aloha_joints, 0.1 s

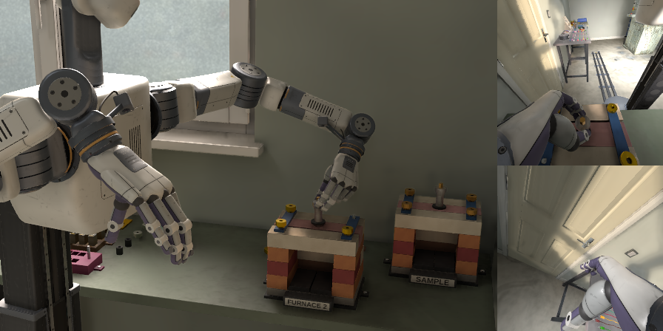R joints 98 89 -63 125 -92 88 -145, 420 -381 491, 0 0 -100, 100 0 0, 96, tips 15 -12 123, 21 106 124, 4 106 125, -13 107 122, -28 104 102. L joints 95 81 -118 69 140 -90 -75, 370 514 243, -47 -20 -86, -45 89 3, 23, tips 16 -27 124, 23 -66 125, 7 -65 125, -10 -43 56, -22 -42 51. Torso joints 820. Base. Camera 929 -1181 896, -39 87 -30, 91 41 0
[1.663, 1.419, -2.058, 1.201, 2.443, -1.578, -1.302, 0.24, 0.016, -0.027, 0.124, 0.023, -0.066, 0.125, 0.007, -0.065, 0.125, -0.010, -0.043, 0.056, -0.022, -0.042, 0.051, 1.704, 1.557, -1.105, 2.175, -1.603, 1.537, -2.523, 1.00, 0.015, -0.012, 0.123, 0.021, 0.106, 0.124, 0.004, 0.106, 0.125, -0.013, 0.107, 0.122, -0.028, 0.104, 0.102, 0.820, 0.000, 0.000, 0.000]

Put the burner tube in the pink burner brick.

[1.649, 1.413, -2.059, 1.195, 2.448, -1.568, -1.313, 0.09, 0.020, -0.065, 0.107, 0.021, -0.046, 0.118, 0.006, -0.047, 0.117, -0.011, -0.043, 0.056, -0.021, -0.041, 0.052, 1.704, 1.557, -1.106, 2.176, -1.602, 1.537, -2.523, 1.00, 0.015, -0.012, 0.123, 0.021, 0.106, 0.124, 0.004, 0.106, 0.125, -0.013, 0.107, 0.122, -0.028, 0.104, 0.102, 0.820, 0.000, 0.000, 0.000]
